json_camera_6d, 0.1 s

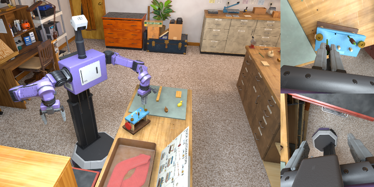R -493 153 1207, 1 83 56, -97 15 -20, 94. L 29 66 1540, 0 83 56, -68 41 -61, 11. Base. Camera 1130, -1 -83 -56
{"right": {"position": [-0.493, 0.153, 1.207], "rotation": [0.246, 0.540, -0.805, -0.969, 0.147, -0.198], "gripper": 0.094}, "left": {"position": [0.029, 0.066, 1.540], "rotation": [0.733, 0.380, -0.564, -0.681, 0.408, -0.609], "gripper": 0.011}, "base": [0.000, 0.000, 0.000]}

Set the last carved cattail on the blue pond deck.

{"right": {"position": [-0.492, 0.152, 1.208], "rotation": [0.247, 0.540, -0.805, -0.969, 0.147, -0.198], "gripper": 0.094}, "left": {"position": [0.021, 0.079, 1.519], "rotation": [0.733, 0.375, -0.568, -0.680, 0.404, -0.611], "gripper": 0.000}, "base": [0.000, 0.000, 0.000]}
